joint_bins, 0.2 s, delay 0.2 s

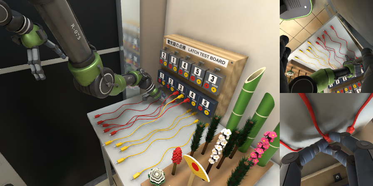R joints 30 12 61 -47 -67 -15, 507 -588 801, 50 -54 -67, 86 41 31, 0, tips 0 -6 141, 12 13 146, -12 -3 142. L joints -60 -2 140 -25 -94 -144, 309 -92 1113, 8 -21 -97, 96 -26 14, 126, tips 0 75 145, 12 -74 147, -12 -74 147. Torso joints 727. Base. Camera -282 -404 1370, 83 -4 -56, -5 -100 0

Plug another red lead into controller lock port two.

118 118 154 134 97 140 0 128 129 127 128 128 127 128 127 127 128 128 128 128 128 128 255 128 128 128 128 128 128 128 128 128 128 128 128 128
